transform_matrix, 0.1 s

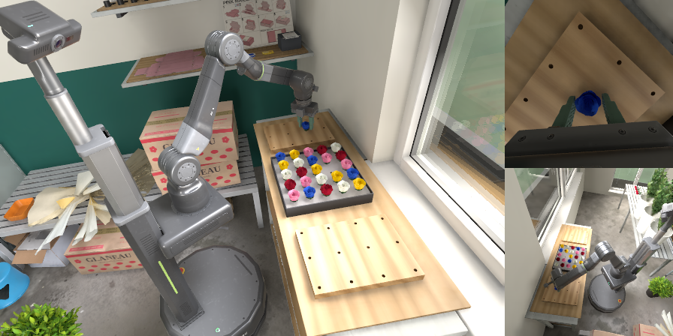R 667 -35 62, 12 3 -99, 26 -97 1, 45. Base. Camera -156 -852 751, 41 67 -62, 79 -60 -12
matrix: 0.958 0.261 0.115 0.667 0.260 -0.965 0.026 -0.035 0.118 0.005 -0.993 0.062; gripper: 0.045
base: 0.000 0.000 0.000

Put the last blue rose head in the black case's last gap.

matrix: 0.959 0.261 0.114 0.666 0.260 -0.965 0.026 -0.035 0.117 0.005 -0.993 0.057; gripper: 0.042
